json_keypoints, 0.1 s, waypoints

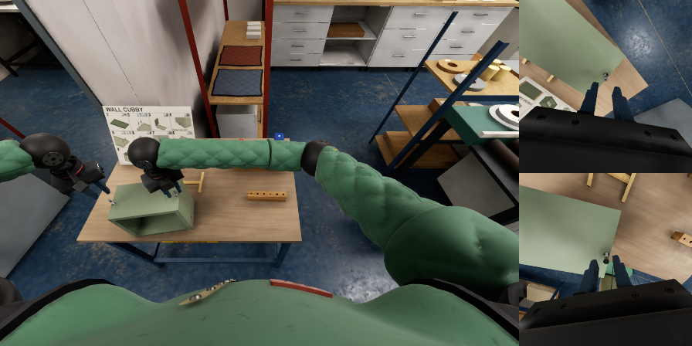R 489 313 238, 0 0 -100, 56 -83 0, 26. L 463 538 275, 0 0 -100, -56 83 0, 26. Base. Head 0 54. Camera 134 10 860, 58 0 -82, 0 -100 1
{"right": {"points": [489.0, 313.5, 358.0, 476.3, 332.5, 237.9, 502.4, 294.1, 238.0]}, "left": {"points": [463.0, 537.6, 394.9, 449.9, 557.2, 275.0, 475.9, 518.8, 274.8]}, "base": [0.0, 0.0, 0.000], "head": [0.000, 0.950]}

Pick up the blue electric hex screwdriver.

{"right": {"points": [489.5, 313.1, 372.2, 476.8, 331.9, 252.1, 503.3, 293.9, 252.4]}, "left": {"points": [462.6, 538.3, 394.9, 449.6, 557.1, 274.8, 475.9, 518.8, 275.0]}, "base": [0.0, -0.2, 0.000], "head": [-0.003, 0.947]}
